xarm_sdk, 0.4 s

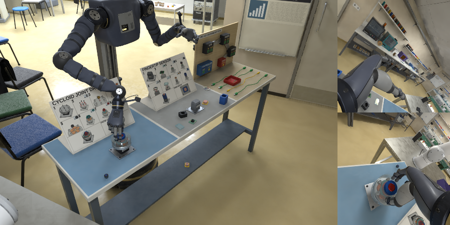R 490 -461 110, -1 -1 -100, 55 -83 0, 57, tips 15 10 124, 24 83 126, 6 83 126, -10 40 63, -22 39 56. L 461 166 465, 35 -93 -7, -94 -35 -6, 96, tips 15 12 123, 21 -106 124, 4 -106 125, -13 -107 122, -28 -104 102. Base. Camera 1333 -1154 963, -50 66 -56, 79 61 1
right.set_servo_cartesian([489.6, -460.6, 110.0, 180.0, 0.6, 33.7])
right.set_gripper_position(508)
right.move_thumb(15.1, 10.4, 124.4)
right.move_index(23.9, 82.6, 125.6)
right.move_middle(6.4, 83.0, 125.8)
right.move_ring(-9.5, 40.5, 62.6)
right.move_little(-21.7, 39.4, 56.2)
left.set_servo_cartesian([460.6, 166.2, 465.1, -139.7, -84.8, -109.7])
left.set_gripper_position(850)
left.move_thumb(15.0, 12.0, 123.1)
left.move_index(21.1, -105.6, 124.2)
left.move_middle(4.0, -106.2, 125.3)
left.move_ring(-12.6, -106.9, 121.5)
left.move_little(-28.2, -104.4, 102.2)
base.move(0.0, 0.0, 0.0)

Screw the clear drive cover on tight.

right.set_servo_cartesian([490.3, -461.2, 108.4, 179.8, 0.0, 57.1])
right.set_gripper_position(293)
right.move_thumb(15.1, 22.4, 124.4)
right.move_index(23.9, 70.2, 125.7)
right.move_middle(6.6, 69.4, 125.8)
right.move_ring(-9.5, 40.4, 65.6)
right.move_little(-20.7, 39.4, 59.2)
left.set_servo_cartesian([460.9, 166.1, 464.9, -139.8, -84.8, -109.6])
